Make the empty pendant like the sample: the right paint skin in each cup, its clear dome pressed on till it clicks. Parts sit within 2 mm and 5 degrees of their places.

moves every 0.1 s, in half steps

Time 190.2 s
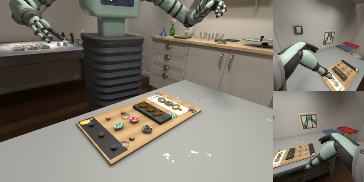C523 R430516401577563497506489401081t513490603i518589604m503590605e352499485 L569492432434560456453513588081t513510603i518411604m503411605e584496541

R500498502 L500498502
R500496502 L500502502
Re496504496 L500510500e502512500
Re494510494 L500518500e502522498
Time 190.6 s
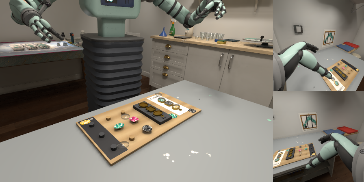C523 R430516401577563498506489401081t513490603i518589604m503590605e352499485 L569495432434560456453513588081t513510603i518411604m503411605e584497541

R500496500e492514492 L500526500e504530498
Re492514492 L500526500e504530500
R500496500e492514492 L498524500e504528500
R500498500e494510494 L498516502e504522500
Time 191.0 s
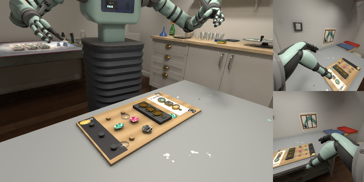C523 R430516401577563498506489401081t513490603i518589604m503590605e350502483 L569501432434560456453513588081t513510603i518411604m503411605e585503541

Re496506498 L500508502e504514500
hold
hold
R498498502
